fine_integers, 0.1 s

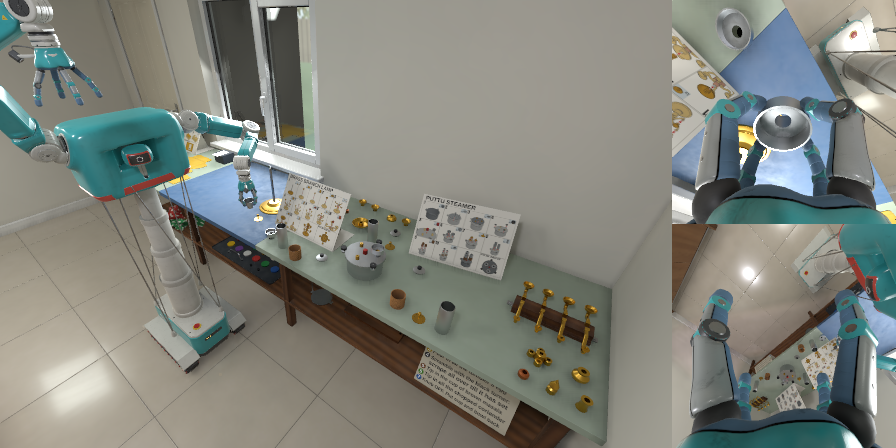R 365 -209 787, 0 0 -100, 0 100 0, 126, tips 0 -73 123, 72 0 123, 0 72 123, -72 0 123. L 321 350 183, 1 0 -100, 14 -99 1, 52, tips 0 32 123, 33 0 123, 0 -34 123, -32 0 123. Base. Camera 1543 -487 970, -51 66 -55, 79 61 0
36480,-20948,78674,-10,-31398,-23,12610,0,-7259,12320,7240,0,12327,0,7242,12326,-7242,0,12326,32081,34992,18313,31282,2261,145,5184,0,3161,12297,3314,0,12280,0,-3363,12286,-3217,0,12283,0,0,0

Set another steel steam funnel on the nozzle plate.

36474,-20938,78676,-11,-31406,-24,12610,0,-7253,12323,7235,0,12329,0,7235,12329,-7235,0,12329,32142,34997,19290,31297,2402,144,3718,0,228,10883,-635,0,10067,0,617,10157,563,0,10179,-1,-1,0
